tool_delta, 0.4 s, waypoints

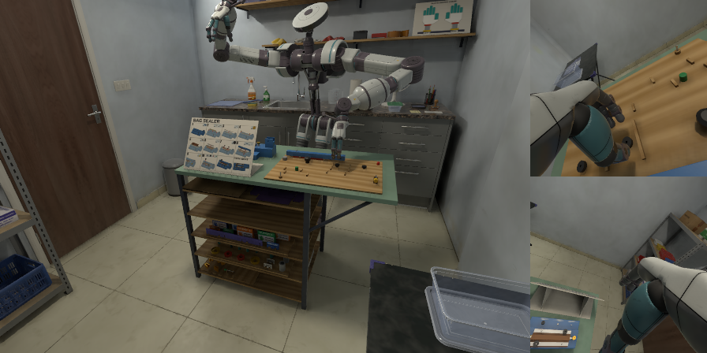R -243 -100 1715, 0 100 0, -63 0 -78, 119, tips 21 -14 152, 30 130 154, 6 130 155. L 361 489 1354, 1 100 0, 23 0 97, 42, tips 21 -27 153, 34 -89 155, 9 -89 154. Base. Camera 1395, -2 41 91, 100 4 0

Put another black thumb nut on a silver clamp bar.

R499501501t500500500 L493498500501500499501t500500500i500499499m500500500 B500500500
